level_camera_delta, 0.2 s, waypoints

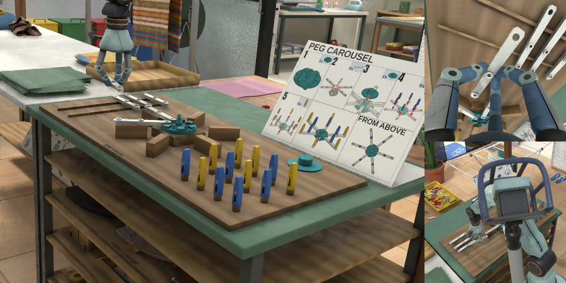R -247 351 1489, -1 100 1, 87 0 49, 10, tips 0 -21 147, 6 6 145, -8 6 144. Base. Camera 1302, 3 32 95, 100 -8 0

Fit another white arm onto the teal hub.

R533495447500521502490t500514494i497488496m501494498 B500500500
